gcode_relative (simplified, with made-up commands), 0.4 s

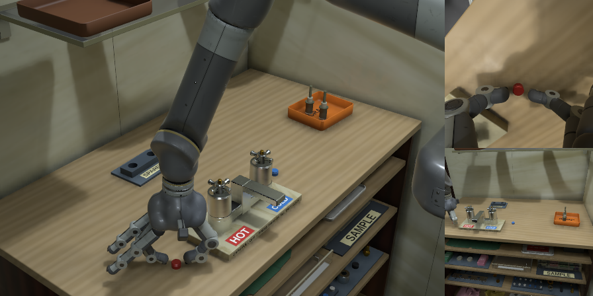R 587 199 15, 4 4 -100, 71 70 6, 29, tips 0 -28 158, 30 124 157, 0 25 160, -30 125 156. Camera -88 923 860, 53 -68 -51, -79 -61 0

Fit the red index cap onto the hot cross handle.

G91 G1 X0.4 Y0.5 Z-8.1 A-0.1 B0.1 C-0.1 S20.0
M100 (thumb) 0.0 3.7 -0.9
M100 (middle) 0.0 -4.7 0.2
